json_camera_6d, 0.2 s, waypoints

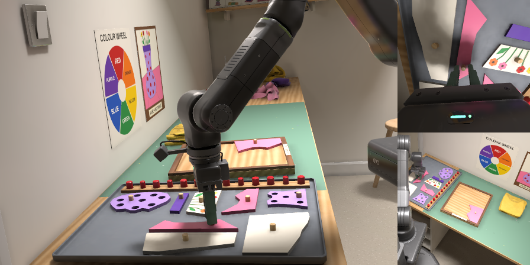R 25 172 951, 10 97 23, -10 -22 97, 21. Base. Camera 420, -10 -97 -23
{"arm": {"position": [0.025, 0.172, 0.951], "rotation": [-0.990, 0.122, -0.072, -0.098, -0.219, 0.971], "gripper": 0.021}, "base": [0.000, 0.000, 0.000]}

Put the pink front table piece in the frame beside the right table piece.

{"arm": {"position": [0.026, 0.179, 0.952], "rotation": [-0.990, 0.121, -0.073, -0.098, -0.219, 0.971], "gripper": 0.021}, "base": [0.000, 0.000, 0.000]}
